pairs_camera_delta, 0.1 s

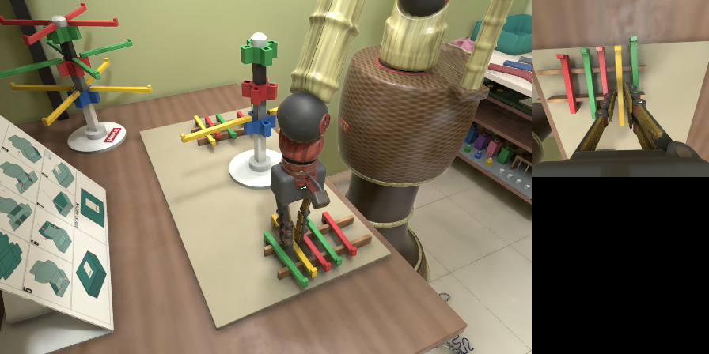R 57 122 757, -1 79 62, -90 26 -34, 19. Base. Camera 634, 0 -78 -62

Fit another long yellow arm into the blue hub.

position x=+0 y=+8 z=+7 rotation rx=+0.1 ry=+0.0 rz=+0.0 grip=-19
